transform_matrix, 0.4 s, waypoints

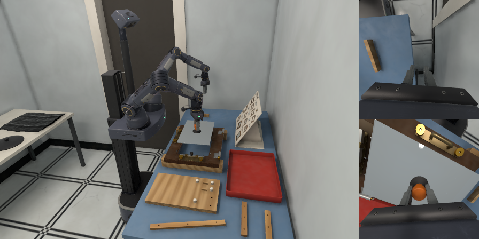R 454 -101 161, 0 0 -100, -50 87 0, 32. L 413 599 151, 0 0 -100, 16 99 0, 24. Base. Camera 695 -1442 907, -23 86 -45, 97 23 -5
right matrix: -0.869 -0.495 0.001 0.454 -0.495 0.869 0.002 -0.101 -0.002 0.001 -1.000 0.161; gripper: 0.032
left matrix: -0.987 0.160 0.003 0.413 0.160 0.987 -0.001 0.599 -0.003 0.000 -1.000 0.151; gripper: 0.024
base: 0.000 0.000 0.000

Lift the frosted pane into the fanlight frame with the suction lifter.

right matrix: -0.870 -0.493 -0.001 0.458 -0.493 0.870 -0.001 -0.135 0.001 0.000 -1.000 0.131; gripper: 0.020
base: 0.000 0.001 0.000
